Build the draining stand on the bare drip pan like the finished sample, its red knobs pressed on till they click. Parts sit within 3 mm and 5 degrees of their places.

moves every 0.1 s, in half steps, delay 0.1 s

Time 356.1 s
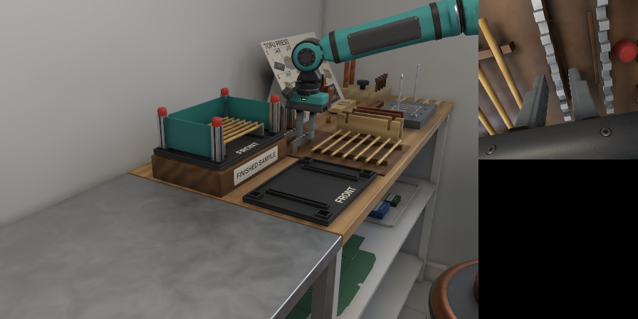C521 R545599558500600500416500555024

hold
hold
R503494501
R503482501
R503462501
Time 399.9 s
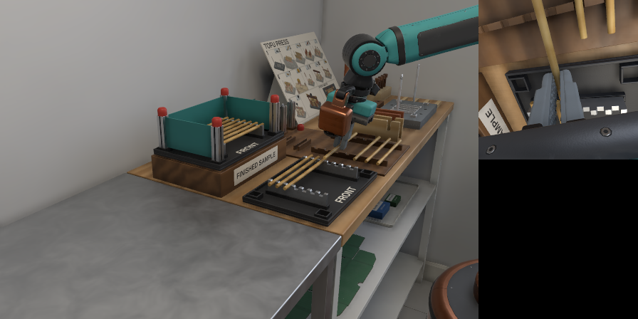C521 R558592513484598512582520446007

R418496372514500525500
R425496379513500523500
R433496391512500521500
R447500413508500516500
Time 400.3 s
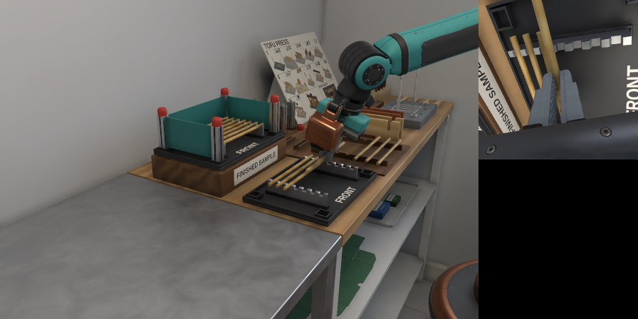C521 R546592494472594520579534448007

R464508442505500511500
R481510467503500508500
R492508484
hold
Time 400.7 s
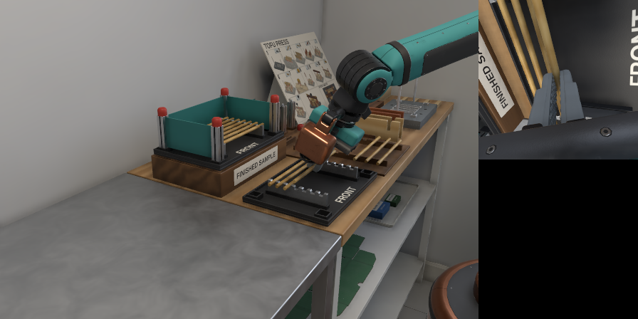C521 R538593483466591523576541450007

hold
hold
hold
R503504501
R503512501
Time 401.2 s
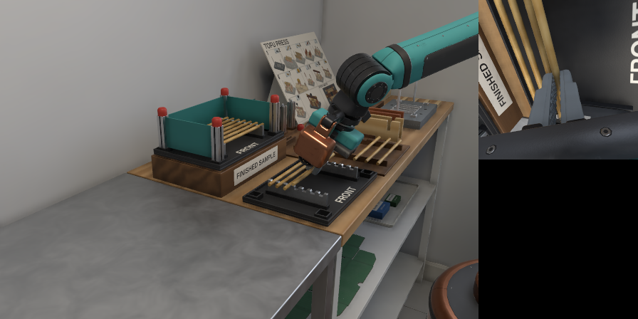C521 R538594482465591523575542450007

R501520502
R501522502
R503516501
hold
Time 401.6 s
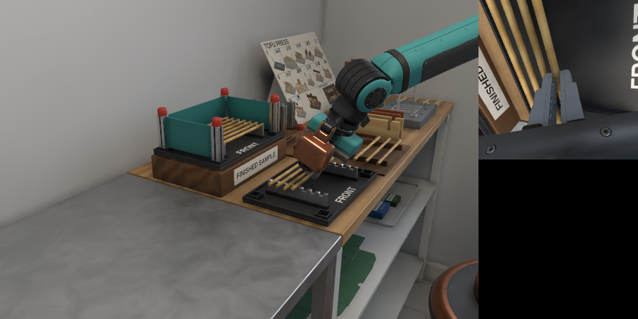C521 R538597482465591523575542450007

hold
hold
hold
R503498501500500500510
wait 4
